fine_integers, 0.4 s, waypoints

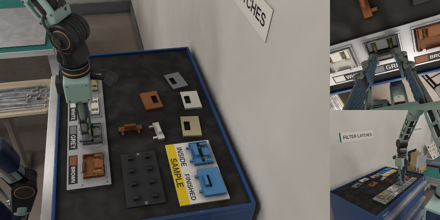R 389 -139 43, 0 0 -100, -1 -100 0, 41. Camera 454 -837 716, 15 73 -67, 98 -18 2
38866,-13894,4315,-31412,118,10,4071

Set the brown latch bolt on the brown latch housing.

38862,-13868,5031,-31411,117,5,4041
